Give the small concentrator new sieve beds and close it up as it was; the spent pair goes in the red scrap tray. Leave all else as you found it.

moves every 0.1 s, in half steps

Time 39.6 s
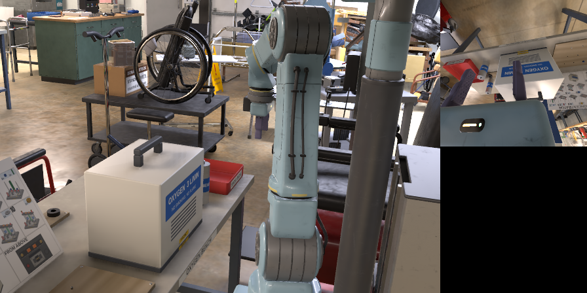C520 R527599548500600501470501405072e534525469

hold
B500496495
B500486483
B499472467
B499459452
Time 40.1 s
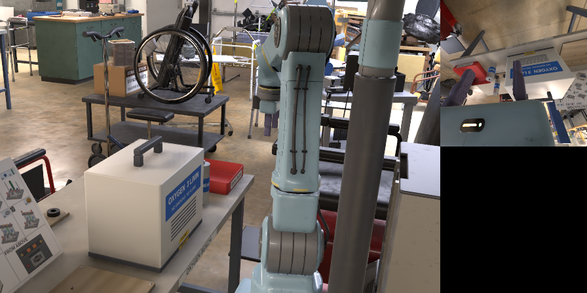C520 R537599556500600501463501407072e537525475

B501449440
B503444433
B506444432
B509448435
B510455442
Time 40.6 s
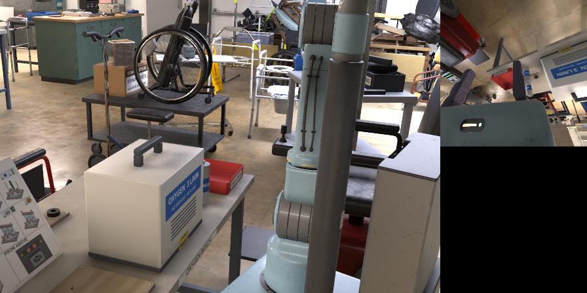C520 R571599585500600501442501419072e552525506

B509464453
B507477468
B504489483
hold
hold
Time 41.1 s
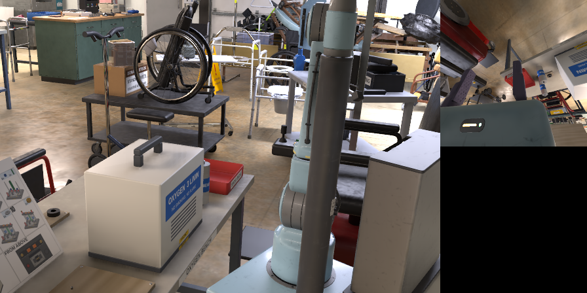C520 R583599592500600501435501424072e559525518

hold
hold
hold
E504500
E522502
E553504
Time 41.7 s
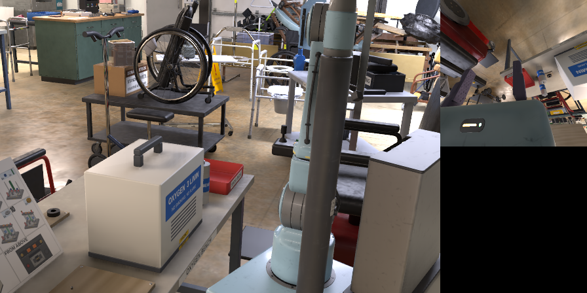C520 R583599592500600501435501424072e559525517

E587507
E615509
E630510
E629510
E612509
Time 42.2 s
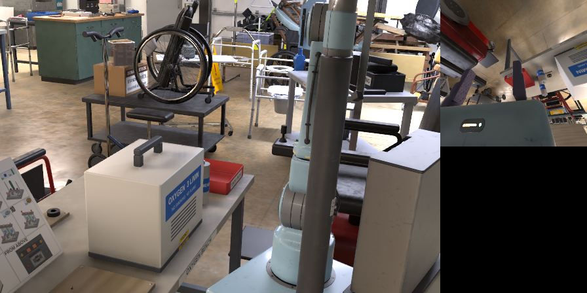C520 R583599592500600501435501424072e559525517

E582506
hold
hold
hold
hold
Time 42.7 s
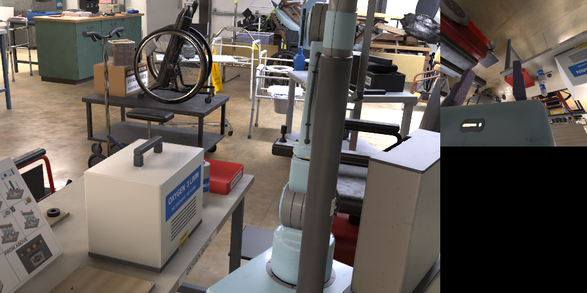C520 R583599592500600501435501424072e559525517

hold
hold
hold
R478500494498498501473
R452502489498494501500
R425500483500486500500
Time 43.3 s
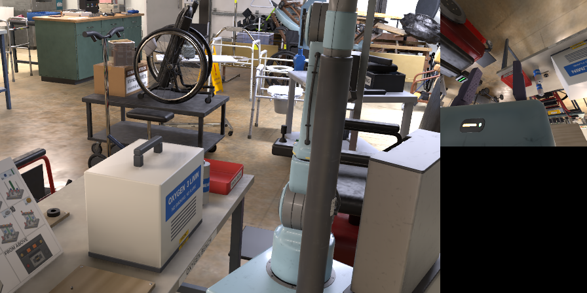C520 R576599591500600500438500422052e557525516

R410498480500474500500
R400498477500460500500
R398498477500452500500
R398496477498448501500
R398496477498446501500
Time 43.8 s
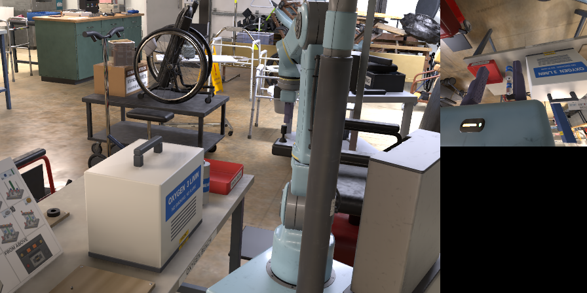C520 R548598585500600500475500403045e552524508

R398496477500446500500
R398496477501448502500
R396496478500446503500
R396496478498446501500
R398496477500446500500
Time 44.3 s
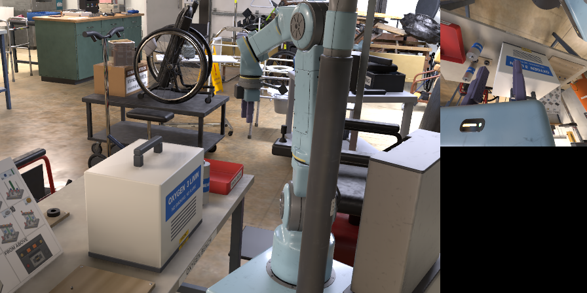C520 R520597579500600500526500403045e550524506

R398496477500448500500
R396498478500446500500
R397498479500446503500
R398498477500448503500
R398500477500448500500
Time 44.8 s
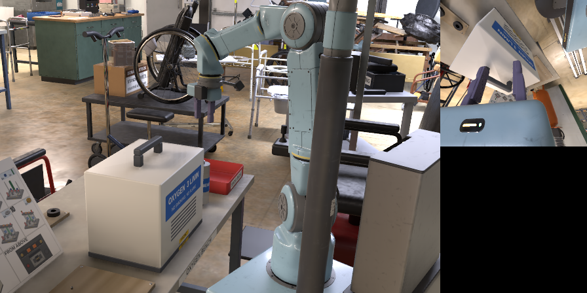C520 R492596573500600500569500428045e546525514

R396504478500446500500
R397506479498448501500e472516566
R399510478500454503500e466520568
R400514480501462502500
R414518479500474500500
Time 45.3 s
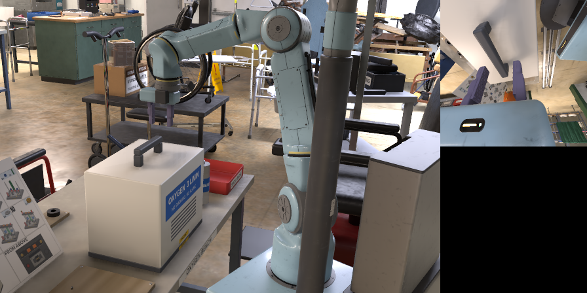C520 R464599567501600500593500463045e537529531

R434520485500486500500
R462524493
R485524496
R499518498
R500510500
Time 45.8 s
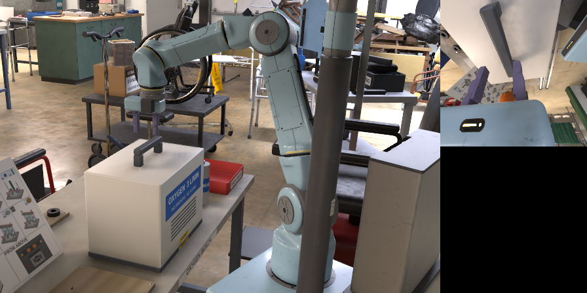C520 R457605565501600500594500467045e530533538

hold
hold
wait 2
R503512510
R504524519
R502534516
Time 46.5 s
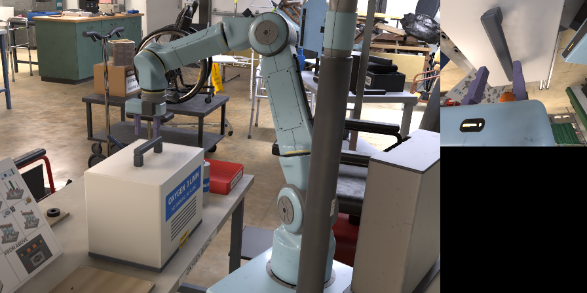C520 R457607567500600500594500467045e530534539

R501536504
R500538500
R500536500
R497524502
R496510501
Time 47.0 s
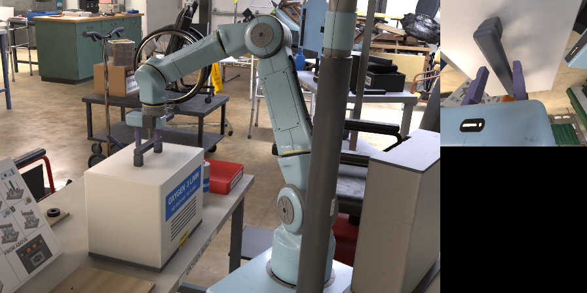C520 R457617568501600500594499467045e528536543

R496502501
hold
hold
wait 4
R500500497
hold
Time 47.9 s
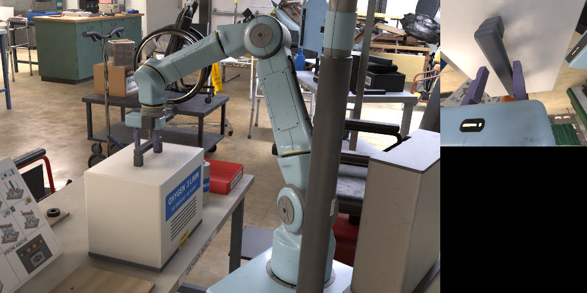C520 R456617568500600500594500467045e528536543

R500500500
hold
R500500500500500500460
R500500500500500500460
R500500500500500500460
R500500500500500500463
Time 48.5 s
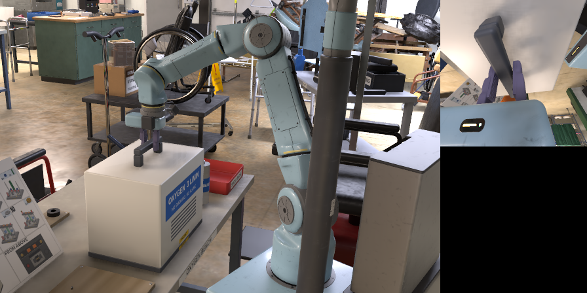C520 R456617568500600500594500467022e527536543

hold
hold
hold
hold
hold
R502490499
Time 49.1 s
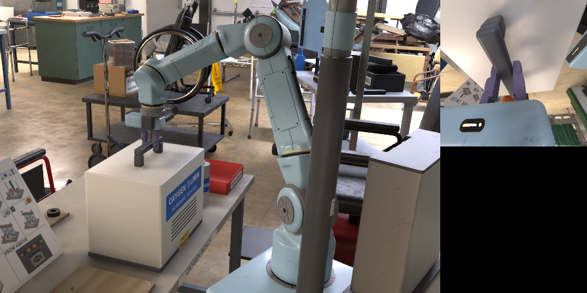C520 R456617568500600500594500467022e528536543

R502478499
R500470500
R502462499
R500476500
hold
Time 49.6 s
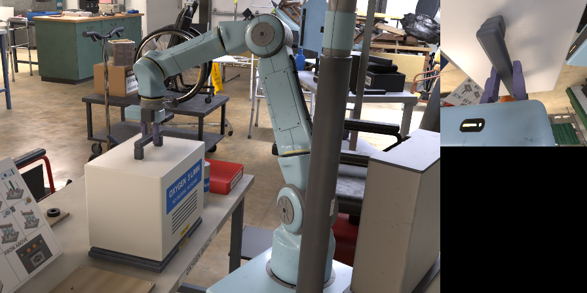C520 R456611568501600500594499467022e528535541

R500494500500500503500
hold
hold
R502468499
R500438500
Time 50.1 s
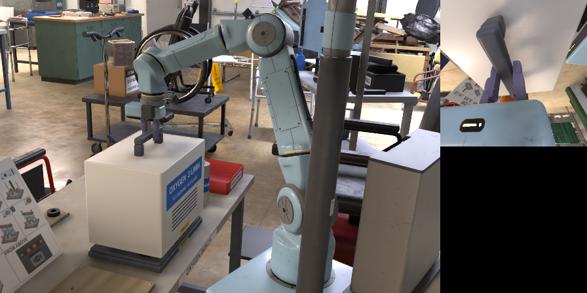C520 R456607568500600499594499467022e529534540

R500410500
R498398501
R497390500
R499390498
R499390498
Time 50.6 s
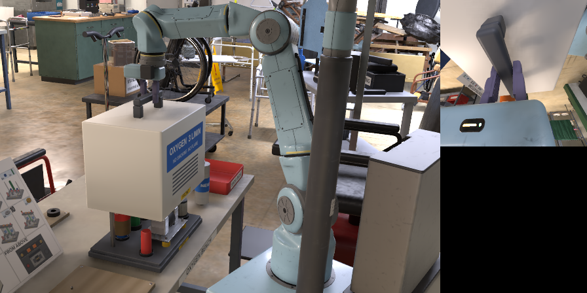C520 R456580568501600499594499467022e531532535

R499392498
R495400494
R494410485
R487428460
R479446436
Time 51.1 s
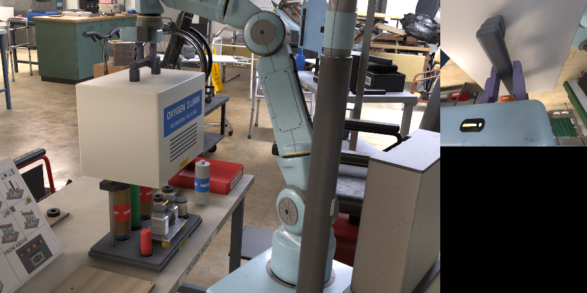C520 R455557562500600500594500466022e526532533

R471462414
R468474404
R466482398
R465488396500498500500
R467494400e476504481
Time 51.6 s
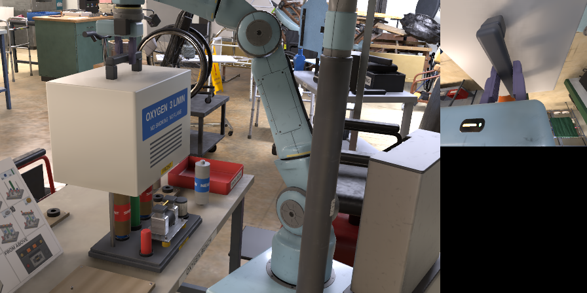C520 R445552535500600500594500466022e521532525

R467498400
R469500398
R468506397
R471516397
R472526406
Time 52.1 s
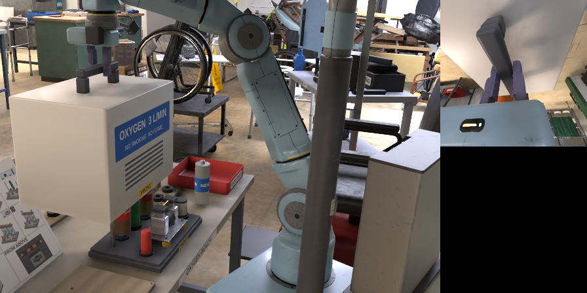C520 R436555508500600500594500466022e512534519

R476540411
R478556417
R480572430
R484584442e477512502
R488592454
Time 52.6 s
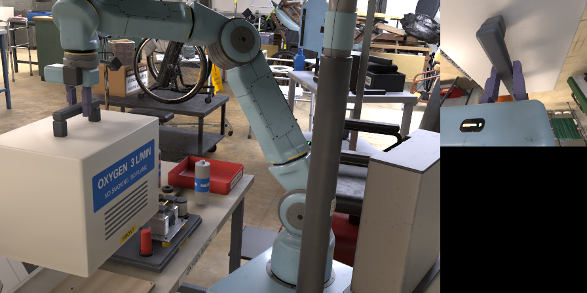C520 R430574488499600499594501467022e506536516

R490596463
R491596472
R495600476
R497600482
R498596487
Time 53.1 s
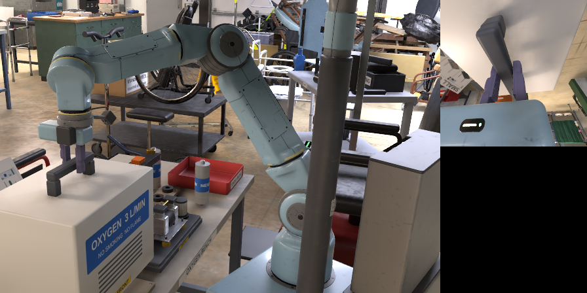C520 R428602480499600499594501467022e500540518

R499582496e471520514
R501568502
R501550504
R501536502
R501522502
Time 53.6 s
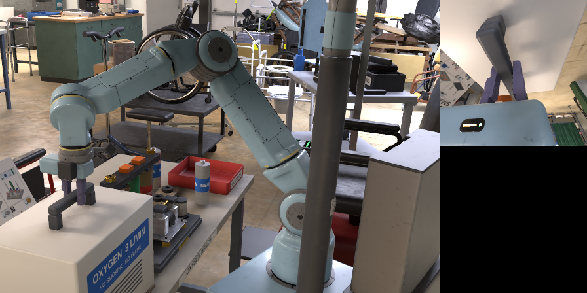C520 R427618480500600500594500467022e495544520

R501512502
R500504500
hold
R500498500502500499500
hold
hold
R501500502
R503502500
hold
hold
R500496500500500500500
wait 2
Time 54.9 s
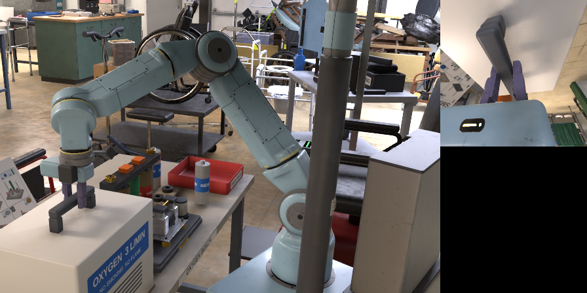C520 R427619480499600500594501467022e494545521

hold
R500500500500500500512
hold
hold
hold
R502498499
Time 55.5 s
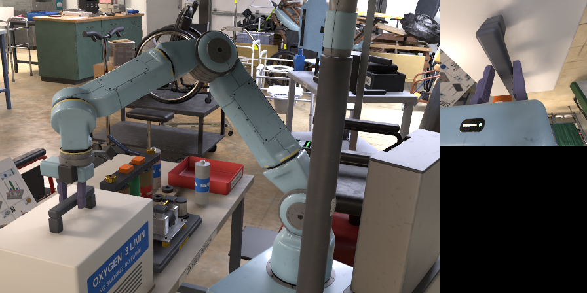C520 R427619480499600500594501467034e494545521

R503490498
R506480498502500499500
R504468502
R500464513500508500500
R499470536500524500500
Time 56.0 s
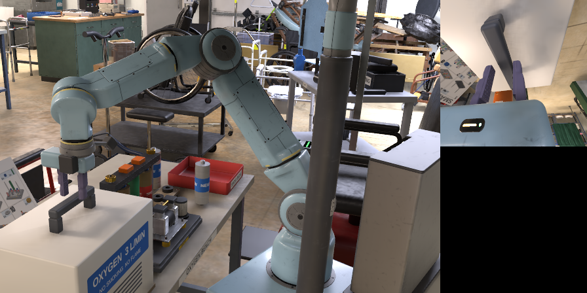C520 R428613481499600500594501465034e497542520

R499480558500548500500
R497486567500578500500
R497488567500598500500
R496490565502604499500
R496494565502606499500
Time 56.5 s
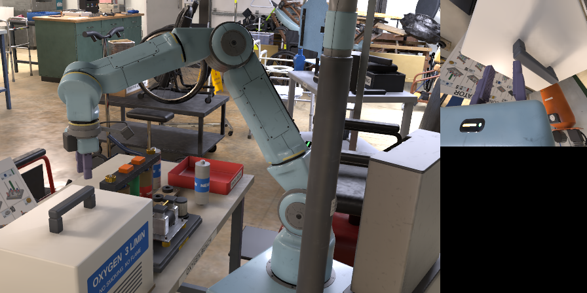C520 R428608498500600500546500411034e504539521

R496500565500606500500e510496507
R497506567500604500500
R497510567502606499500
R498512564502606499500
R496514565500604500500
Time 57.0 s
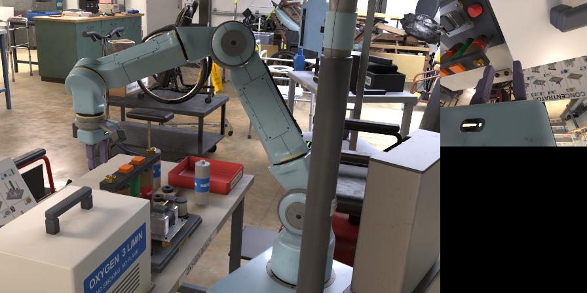C520 R427610516500600500450500414034e506538522

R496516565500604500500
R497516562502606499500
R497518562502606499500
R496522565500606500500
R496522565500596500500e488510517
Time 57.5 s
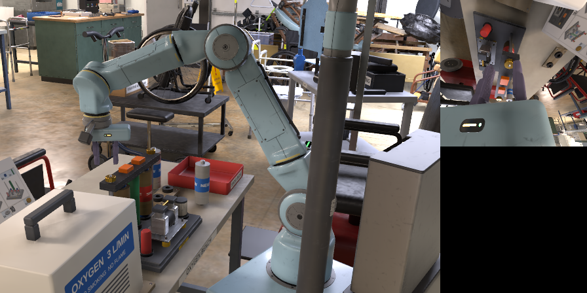C520 R427615533500600500400500496034e503539523

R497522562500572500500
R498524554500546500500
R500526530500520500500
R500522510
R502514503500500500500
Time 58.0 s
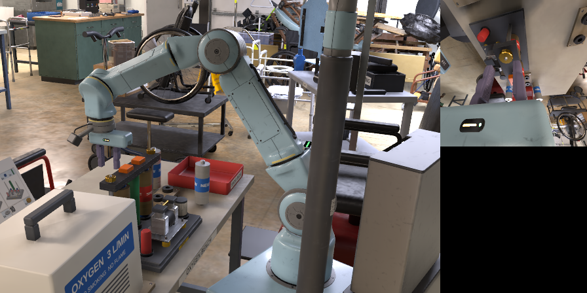C520 R426621544500600500406500533034e501542527

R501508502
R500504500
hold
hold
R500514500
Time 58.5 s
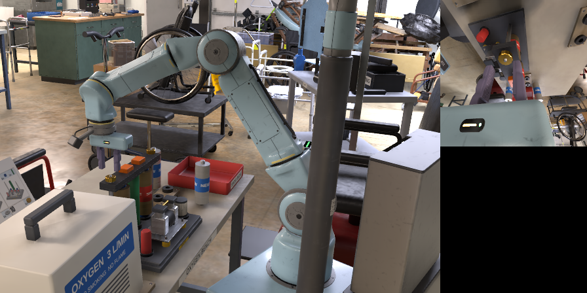C520 R426622545500600500406500533034e500542527

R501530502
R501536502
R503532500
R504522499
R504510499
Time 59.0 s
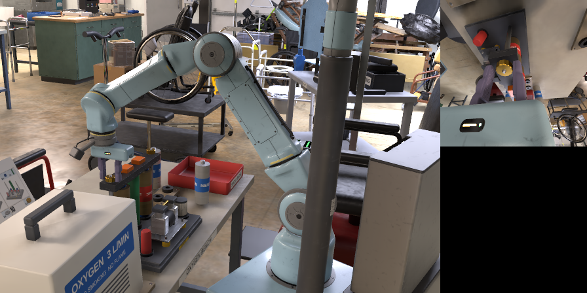C520 R427630545500600500406500533034e498544528

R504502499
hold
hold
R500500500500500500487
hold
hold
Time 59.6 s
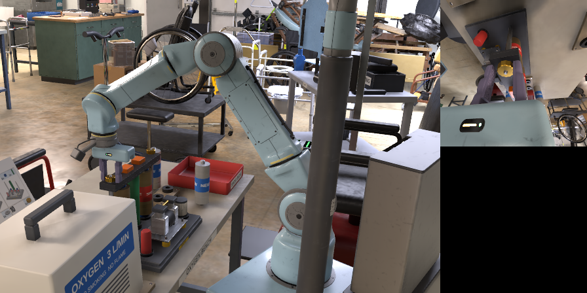C520 R427631545500600500406500533027e499544528

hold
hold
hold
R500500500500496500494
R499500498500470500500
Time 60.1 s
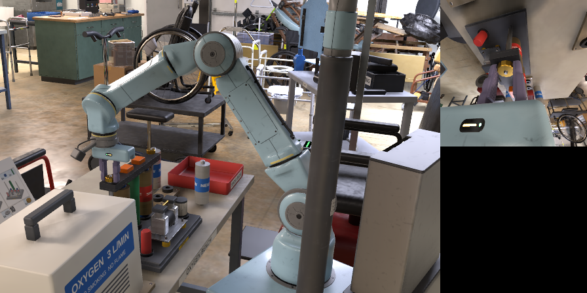C520 R427631545500600500405500532025e499544528

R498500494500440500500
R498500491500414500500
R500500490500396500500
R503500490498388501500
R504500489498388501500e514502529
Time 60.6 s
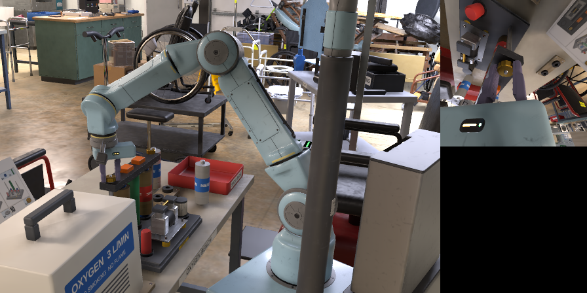C520 R428631542500600500411500454025e500544532

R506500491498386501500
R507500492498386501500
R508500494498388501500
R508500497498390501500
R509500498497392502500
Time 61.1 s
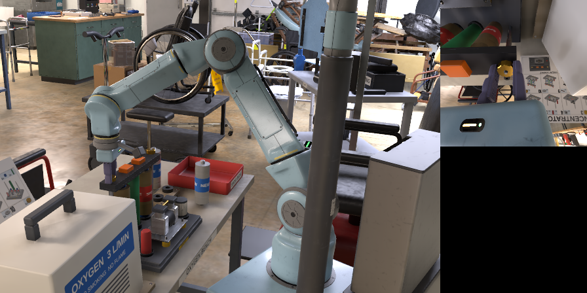C520 R430631541501600501494501400025e504545539

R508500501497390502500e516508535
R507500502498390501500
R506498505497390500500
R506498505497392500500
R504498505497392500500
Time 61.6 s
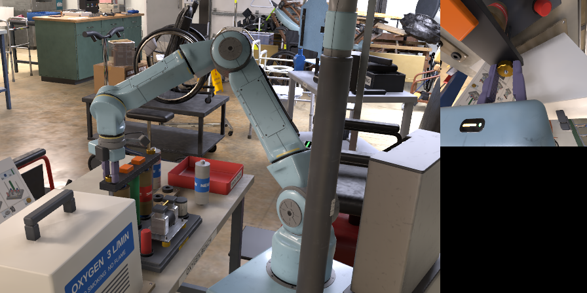C520 R433631542500600501582500443025e507547547

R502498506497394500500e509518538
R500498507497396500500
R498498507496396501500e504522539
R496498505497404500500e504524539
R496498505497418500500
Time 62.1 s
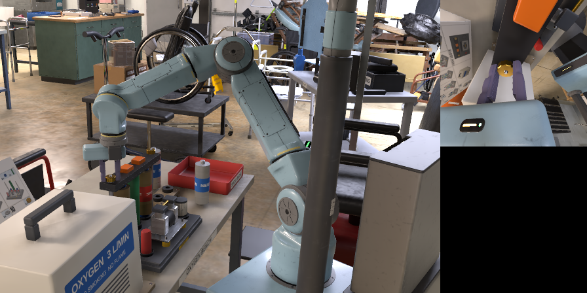C520 R433631545500600501594500533025e509552557

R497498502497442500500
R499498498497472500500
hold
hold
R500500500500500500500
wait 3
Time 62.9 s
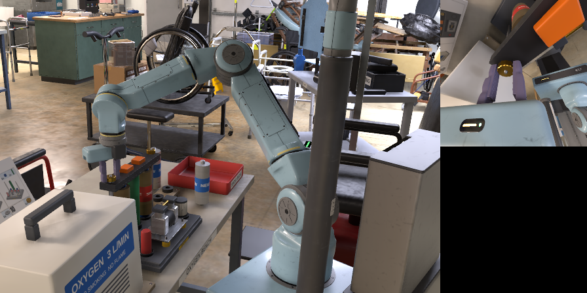C520 R433631546500600501582500558025e509553559

R500500500500500500510
hold
hold
hold
R500500500500504500500
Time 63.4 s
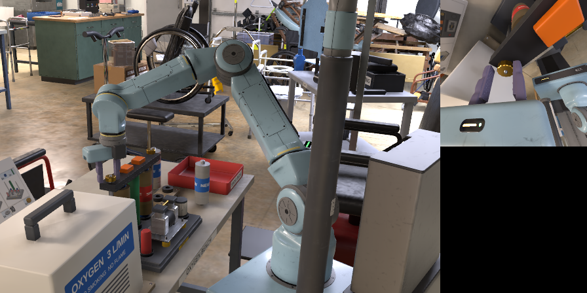C520 R433631546500600501582499558035e509553559

R505500496498528501500
R510500493498560501500
R507498490500584500500e501472462
R503498488502596499500e494470452
R499500486502600499500
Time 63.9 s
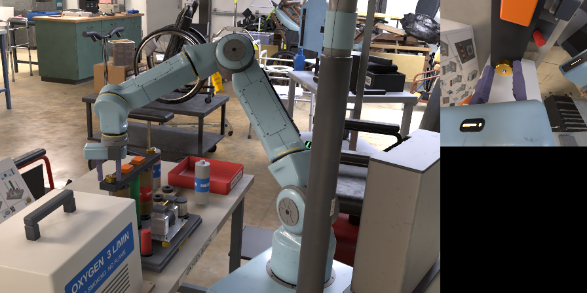C520 R434630544500600500600500503035e509548552

R498500487500602500500
R495500486500604500500
R493500488500604500500
R490500490502606499500
R488500491502608499500
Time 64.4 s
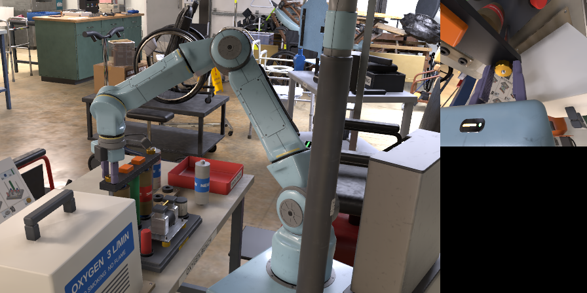C520 R433630541500600500558500419035e506545543

R486500491500608500500
R485500496500610500500e485500476
R483500500502612499500e484502479
R485500504502612499500
R485500506500612500500
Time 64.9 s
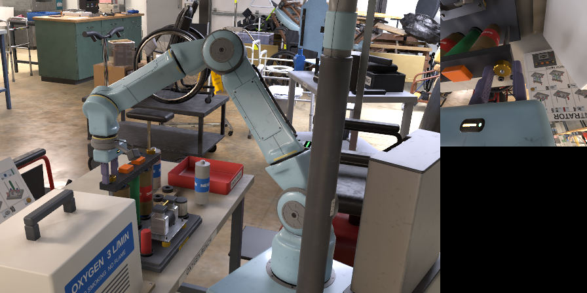C520 R428630540500600500459500409035e502544535

R487500510500612500500
R490500513502612499500
R494500515502612499500
R496500515500612500500
R499500516500612500500
